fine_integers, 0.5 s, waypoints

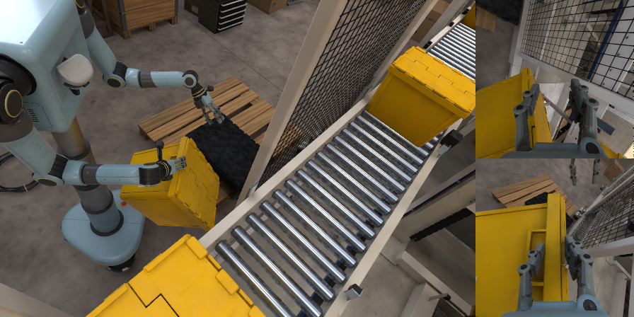R 436 -50 1083, 35 70 -62, 89 -6 44, 38. L 584 210 1077, 60 -34 -72, 67 -28 69, 56. Camera 489 -727 2077, 16 58 -80, 98 -1 19
43563,-5012,108315,-17388,-19939,-12430,3755,58380,20959,107745,20461,13068,4517,5557

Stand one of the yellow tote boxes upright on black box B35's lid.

48973,-3255,94484,-19238,-18868,-12938,45,58296,20963,107790,20453,13057,4519,5558
